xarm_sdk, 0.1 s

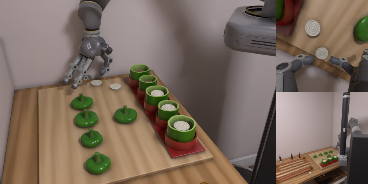R 655 151 47, 1 2 -100, 34 94 2, 45, tips 0 -35 158, 30 125 157, 0 33 160, -30 124 157. Base. Camera 62 1021 569, 36 -79 -50, -91 -41 -1
arm.set_servo_cartesian([655.2, 151.3, 46.5, 178.7, -0.1, 160.3])
arm.set_gripper_position(253)
arm.move_thumb(0.0, -35.4, 157.9)
arm.move_index(30.3, 124.7, 157.0)
arm.move_middle(0.0, 33.1, 160.3)
arm.move_ring(-30.3, 124.3, 156.8)
base.move(0.0, 0.0, 0.0)

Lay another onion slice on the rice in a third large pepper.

arm.set_servo_cartesian([655.3, 151.4, 39.4, 178.6, 0.0, 160.3])
arm.set_gripper_position(252)
arm.move_thumb(0.0, -35.3, 158.0)
arm.move_index(30.3, 124.2, 157.3)
arm.move_middle(0.0, 32.5, 160.2)
base.move(0.3, 0.0, 0.0)
